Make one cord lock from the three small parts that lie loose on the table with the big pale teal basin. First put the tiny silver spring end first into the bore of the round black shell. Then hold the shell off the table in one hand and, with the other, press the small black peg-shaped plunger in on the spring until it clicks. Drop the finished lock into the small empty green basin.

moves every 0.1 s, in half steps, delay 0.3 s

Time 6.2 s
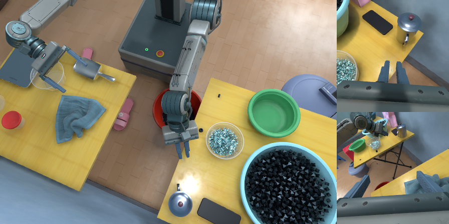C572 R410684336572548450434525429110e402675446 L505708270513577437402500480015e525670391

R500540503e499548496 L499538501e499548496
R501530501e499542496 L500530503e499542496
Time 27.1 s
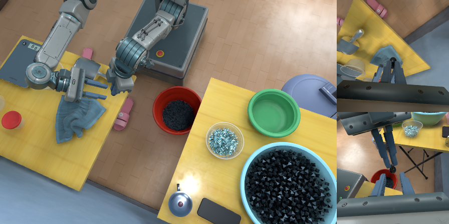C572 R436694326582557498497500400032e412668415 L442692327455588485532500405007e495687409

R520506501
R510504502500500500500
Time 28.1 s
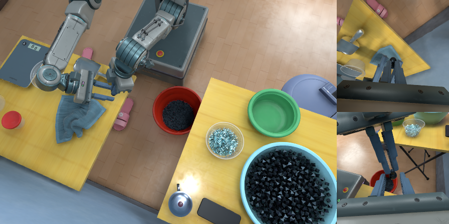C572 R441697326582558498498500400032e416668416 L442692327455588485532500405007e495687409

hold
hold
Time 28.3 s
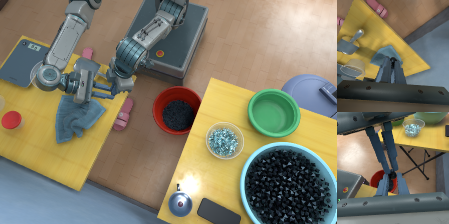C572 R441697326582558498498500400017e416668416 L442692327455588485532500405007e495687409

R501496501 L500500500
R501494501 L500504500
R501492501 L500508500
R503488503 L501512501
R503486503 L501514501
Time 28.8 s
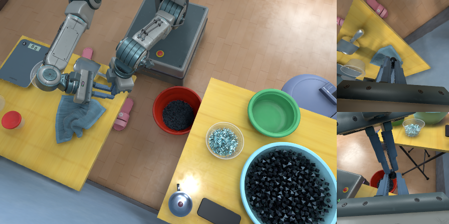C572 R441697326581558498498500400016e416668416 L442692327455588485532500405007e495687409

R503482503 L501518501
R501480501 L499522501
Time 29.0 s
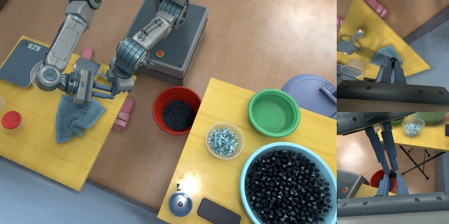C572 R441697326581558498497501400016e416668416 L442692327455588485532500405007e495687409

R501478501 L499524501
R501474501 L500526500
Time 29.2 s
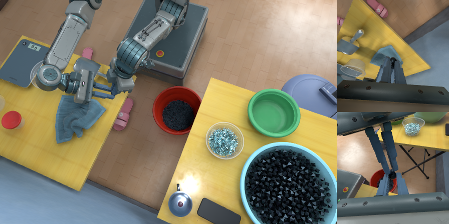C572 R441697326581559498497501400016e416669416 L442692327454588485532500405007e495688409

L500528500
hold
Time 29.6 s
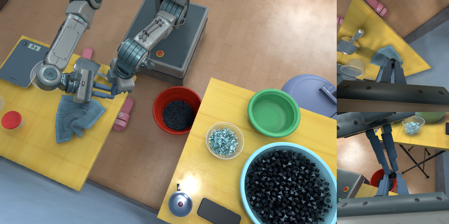C572 R441697326580560498497501400016e416669416 L442693327454587485532500405007e496688409

L500518500
R504478502 L500514500
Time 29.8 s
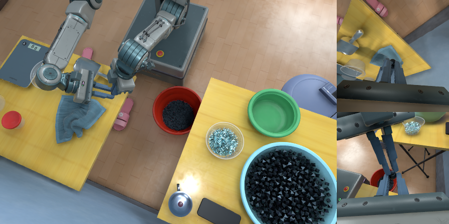C572 R441697326580560498497501400016e416669416 L442693327453587485532500405007e496688409

R504482502 L500510500
R503486500 L499506501
R501490501 L499502501
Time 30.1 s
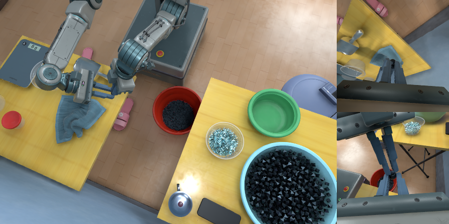C572 R441697326580560498497501400016e416669416 L442693327453587485532500405007e496688409

R501492501 L499496501
R501496501 L499494501
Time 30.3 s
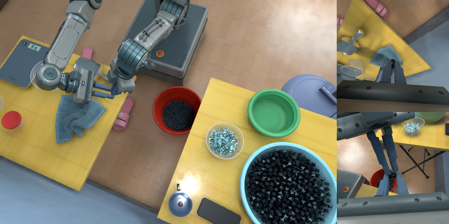C572 R441697326580559498497501400016e416669416 L442693327454587485532500405007e496688409

R501498501 L499492501
L499492501
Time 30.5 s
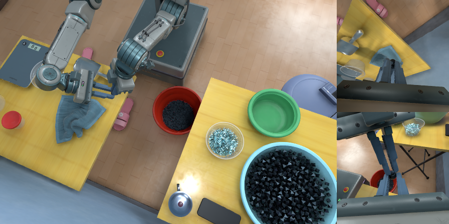C572 R441697326581559498497501400016e416668416 L442693327455588485532500405007e496688409

hold
hold
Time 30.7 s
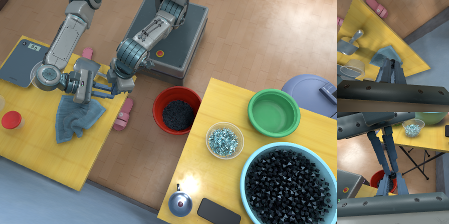C572 R441696326582558498497500400016e416668416 L442693327455588485532500405007e495688409

hold
R500498503500500500500
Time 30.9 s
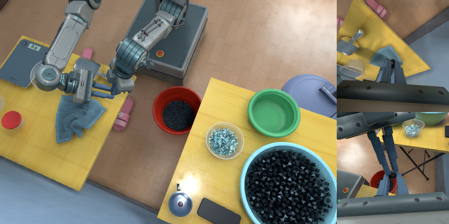C572 R441696326582558498498500400016e416668416 L442692327455588485532500405007e495688409

hold
R501498501
hold
R500498503
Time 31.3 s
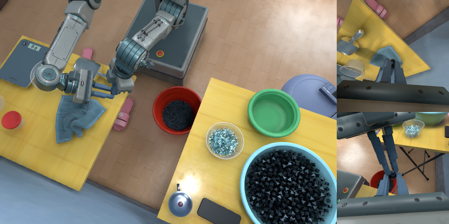C572 R441696326582557498498500400016e415668416 L442692327455588485532500405007e495687409

R500498503
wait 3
R501498501500500500514
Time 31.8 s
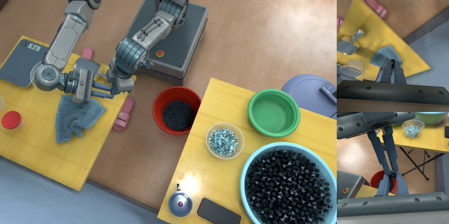C572 R441696326582557498498500400016e415668416 L442692327455588485532500405007e495687409

hold
hold
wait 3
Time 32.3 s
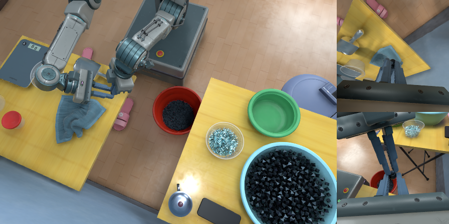C572 R441696326582557498498500400016e415668416 L442692327455588485532500405007e495687409

R494494503 L510494505
R484488503 L525488510
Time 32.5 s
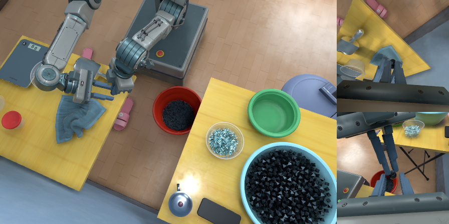C572 R441696326582557498498500400030e415668416 L442692327455588485532500405007e495687409

R469478504499500501500 L549486510500494500500
R456466505 L576488507500484500500
R452460503 L601496498499472501500
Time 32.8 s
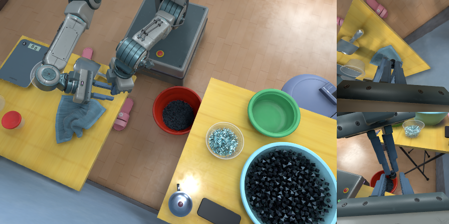C572 R441696326582557498498500400030e415668416 L442692327455588485532500405007e495688409

R457464503 L619502492499464501500
R470474503 L629508488499458501500
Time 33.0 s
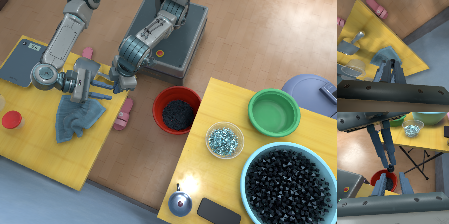C572 R438695326582558498497500400030e414668416 L446691328455588485533500406007e498689409

R486484502 L635510486499454501500
L635510486499454501500
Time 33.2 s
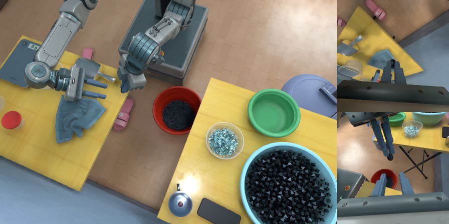C572 R434691326582558498498500400030e411667415 L454690328456588481540500408007e504691409

L637510485499454501500
L638510486497454500500
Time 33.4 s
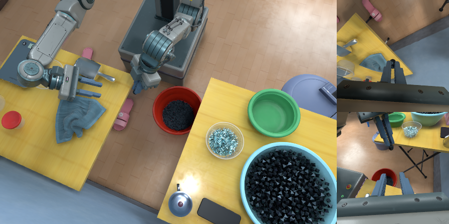C572 R431689326582558498498500400030e409667415 L466691326459588475551500414007e515694410

L638510486497454500500
L637510487497454500500
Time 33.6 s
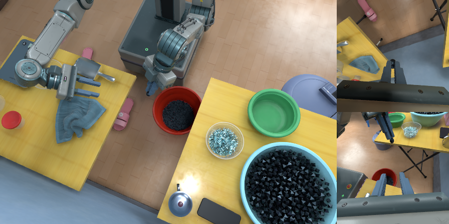C572 R430688326582558498498500400030e409666415 L478692325462587469563500422007e528696410

L637508487497454500500
L637508487497454500500
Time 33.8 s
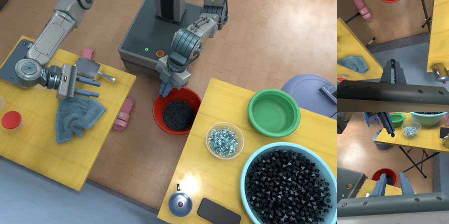C572 R430688326582558498498500400030e409666415 L490693324467587464573500432007e542695411

L638508489499454499500
L638510489499454499500
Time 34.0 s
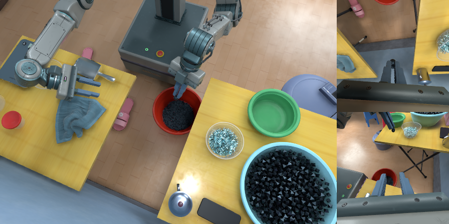C572 R430688326582558498498500400030e409666415 L502695322472587459582499443007e556693412

L638510489499454499500
L638510489497454500500
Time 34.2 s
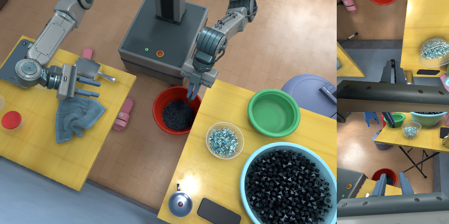C572 R430688326582558498498500400030e409666415 L515696321479586454590499456007e569689414

L638510489497454500500
L638510489497454500500
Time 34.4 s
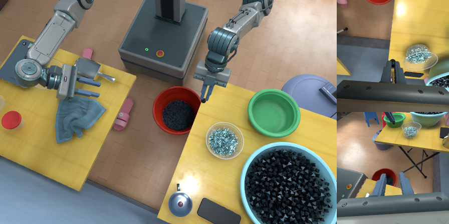C572 R430688326582558498498500400030e409666415 L527697320486586452595498469007e582683415

L638512489497456500500
L636514490497456500500
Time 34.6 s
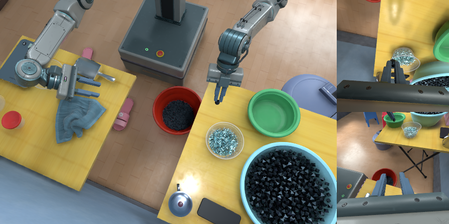C572 R430688326582558498498500400030e408666415 L540698319493586450599498483007e594676417

L636516490497456500500
L635522492496456501500
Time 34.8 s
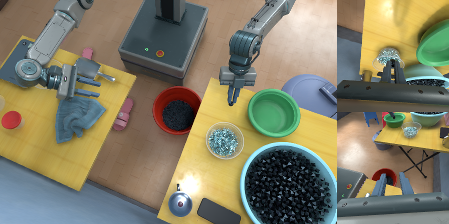C572 R430688326582558498498500400030e408666415 L552699318500586449600498497007e604667418

L631532493496456501500
L609552496496462501500
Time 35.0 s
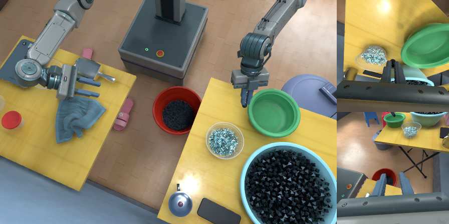C572 R430688326582558498498500400030e408666415 L564701316507585448599498511007e612657419

L577574498496474501500
L543586499
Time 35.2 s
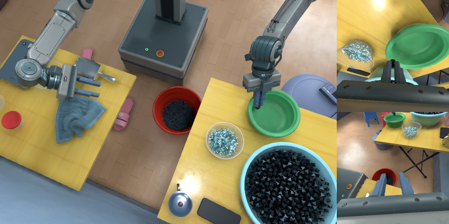C572 R430688326582558498498500400030e408666415 L577703315514585449597499524007e617649420

L517586501
L503572503
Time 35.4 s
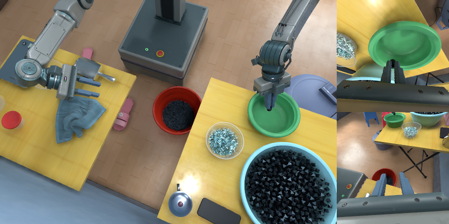C572 R430688326582558498498500400030e408666415 L587707315520584450593500536007e619645421

L497554503
L497532503500500500511
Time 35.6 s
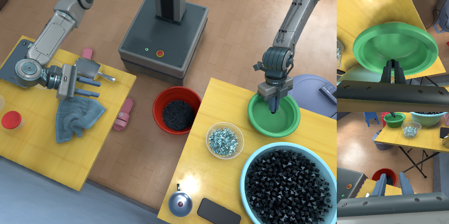C572 R430688326582558498498500400030e408666415 L592715314522584450591501541007e617651423

L499514501
hold
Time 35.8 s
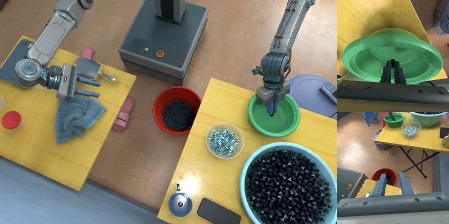C572 R430688326582558498498500400030e408666415 L593723314522584450591501541007e613658424

hold
hold
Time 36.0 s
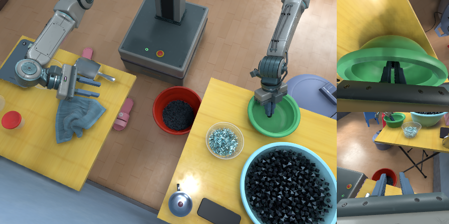C572 R430688326582558498498500400030e408666415 L593727314522584450591501541007e611661425

hold
hold
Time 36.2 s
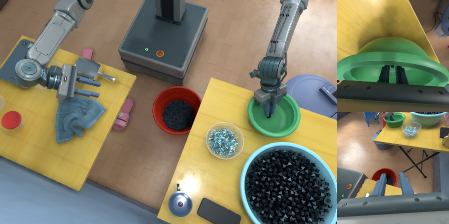C572 R430688326582558498498500400030e408666415 L593727314522584450591501541018e610662425

hold
hold
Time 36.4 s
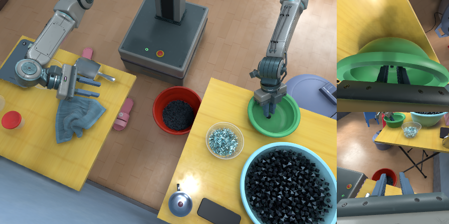C572 R430688326582558498498500400030e408666415 L593727314522584450591501541018e610662425

hold
L499494501
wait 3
L500480506500500497500
L501462507
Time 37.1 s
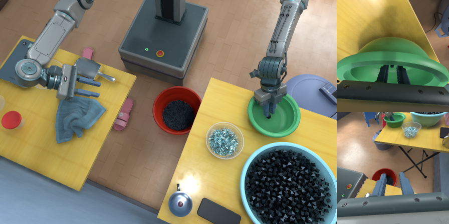C572 R430688326582558498498500400030e408666415 L593727314522584450591501541018e611662425

L500432508
L497412508
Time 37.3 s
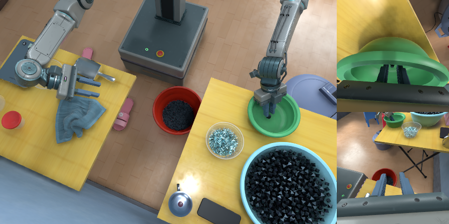C572 R430688326582558498498500400030e408666415 L593727314522584450591501541018e611662425

L495400510
L495402510
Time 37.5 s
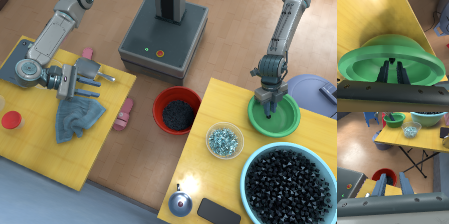C572 R430688326582558498498500400030e408666415 L593723315523584451591500541018e612660425

L497420508
L497442505
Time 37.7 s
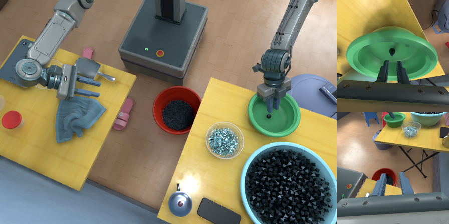C572 R430688326582558498498500400030e408666415 L593715316523584450591500541018e616653424

L498468504
L498484504
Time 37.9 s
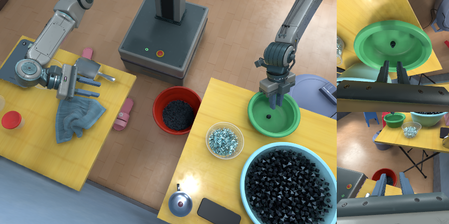C572 R430688326582558498498500400030e408666415 L592707316523584450591500541018e621642421

hold
hold
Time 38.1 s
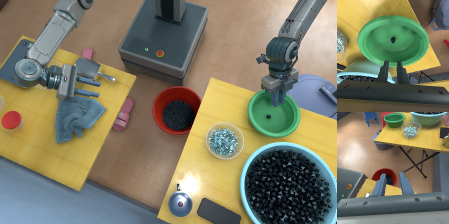C572 R430688326582558498498500400030e408666415 L592703317523584450591500541018e624633419

hold
hold
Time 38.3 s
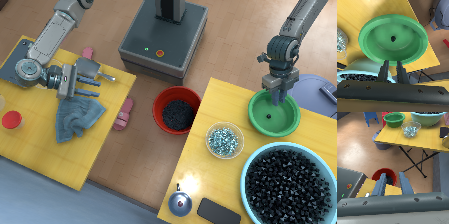C572 R430688326582558498498500400030e408666415 L592702317523584451591500541018e625631418

hold
hold
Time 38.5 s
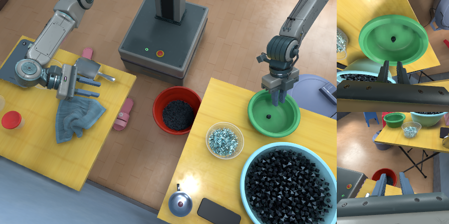C572 R430688326582558498498500400030e408666415 L592702317523584451591500541018e625630418

hold
hold
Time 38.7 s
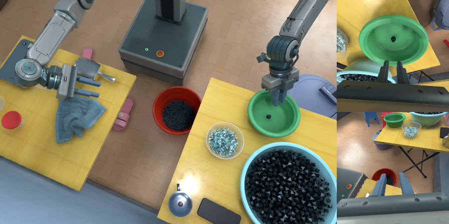C572 R430688326582558498498500400030e408666415 L592702317523584451591500541018e625630418

hold
hold
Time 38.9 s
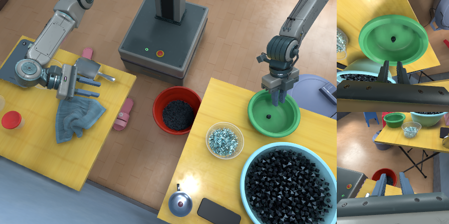C572 R430688326582558498498500400030e408666415 L592702317523584451591500541018e625630418

hold
hold
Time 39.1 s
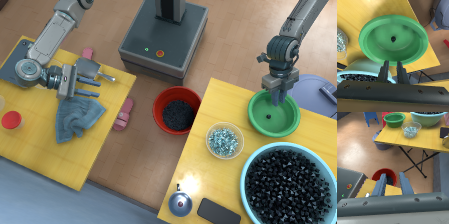C572 R430688326582558498498500400030e408666415 L592702317523584451591500541018e625630418

done
